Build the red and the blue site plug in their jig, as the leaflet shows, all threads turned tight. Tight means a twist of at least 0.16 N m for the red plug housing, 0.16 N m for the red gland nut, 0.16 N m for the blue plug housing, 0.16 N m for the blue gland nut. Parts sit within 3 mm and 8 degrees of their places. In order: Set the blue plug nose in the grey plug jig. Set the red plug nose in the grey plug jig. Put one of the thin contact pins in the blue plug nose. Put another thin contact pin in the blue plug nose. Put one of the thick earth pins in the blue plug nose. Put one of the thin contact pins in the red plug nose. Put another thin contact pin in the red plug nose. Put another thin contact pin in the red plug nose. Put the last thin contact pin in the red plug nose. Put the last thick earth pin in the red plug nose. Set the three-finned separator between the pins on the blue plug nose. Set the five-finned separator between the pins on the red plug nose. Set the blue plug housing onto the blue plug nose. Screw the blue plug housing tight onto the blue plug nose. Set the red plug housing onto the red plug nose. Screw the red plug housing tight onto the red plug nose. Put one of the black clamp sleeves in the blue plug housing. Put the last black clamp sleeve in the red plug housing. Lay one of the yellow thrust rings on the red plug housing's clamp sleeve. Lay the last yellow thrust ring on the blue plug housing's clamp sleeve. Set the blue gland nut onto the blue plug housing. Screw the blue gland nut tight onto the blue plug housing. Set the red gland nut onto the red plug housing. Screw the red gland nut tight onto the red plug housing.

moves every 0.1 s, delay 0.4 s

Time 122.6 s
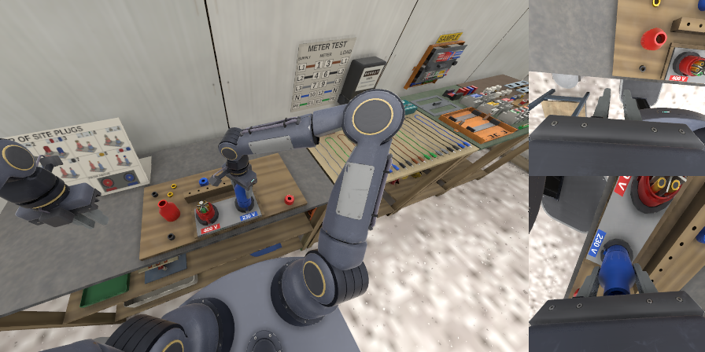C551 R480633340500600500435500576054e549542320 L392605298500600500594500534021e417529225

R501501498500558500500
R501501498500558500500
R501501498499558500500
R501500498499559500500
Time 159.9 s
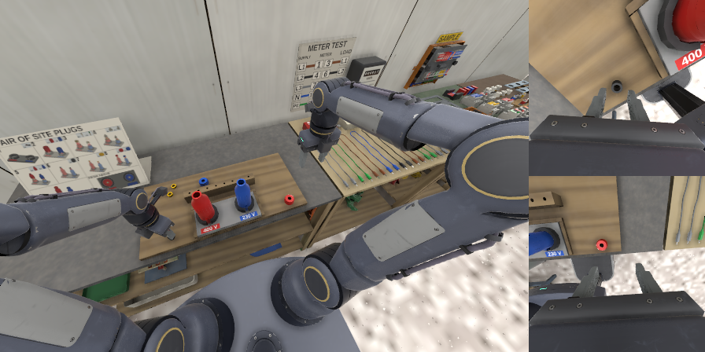C551 R539605351500600500594500534063e566529279 L413650307500600501594500466036e414533256

hold
L501506500
L502512500
L501514500
L500512499
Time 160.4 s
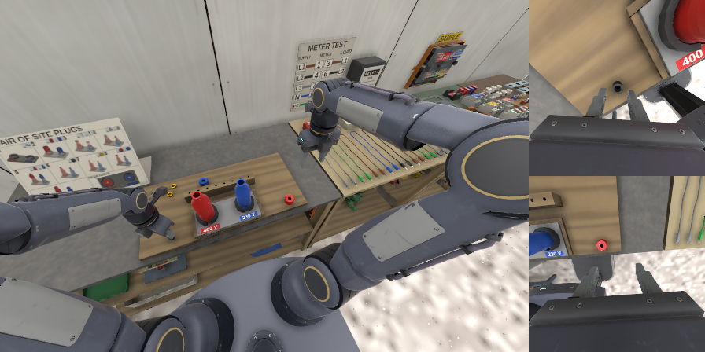C551 R539605351500600500594500534063e566529279 L413650308500600501594500466036e414533256

L500509499
L501505499500500500500
hold
hold
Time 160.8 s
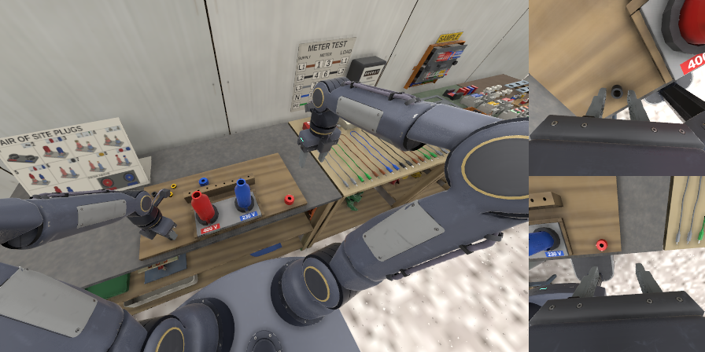C551 R539605351500600500594500534063e566529279 L414656308500600500594500465036e414534260

L500499499500500500464
hold
hold
hold
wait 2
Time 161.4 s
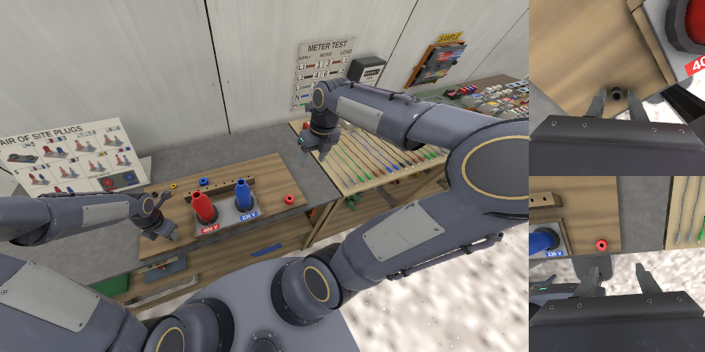C551 R539605351500600500594500534063e566529279 L414657308500600500594500465036e414535262

hold
hold
hold
hold
